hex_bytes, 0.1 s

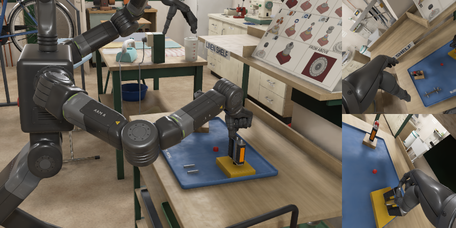R 219 518 1146, 8 100 6, 47 -9 88, 0, tips 17 35 106, 19 56 108, 7 45 63, -10 43 56, -22 42 51. L 35 213 1436, 0 100 0, -96 0 -27, 96, tips 15 12 123, 21 -106 124, 4 -106 125, -13 -107 122, -28 -104 102. Base. Camera 638, 0 36 93, 100 -1 0

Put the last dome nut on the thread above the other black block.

7FB7FA7FF81E7D8A25FF0800800800800800800800800800800800800800800800800800800800800800000800800800800800800800800800800800800800800800800800800
